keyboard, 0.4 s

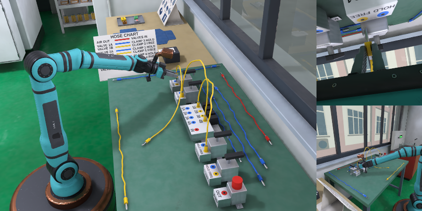R 39 892 1650, 88 44 14, -16 0 99, 13. Base. Camera 1001, -4 55 83, 100 7 0

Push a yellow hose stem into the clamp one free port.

> w1 x12
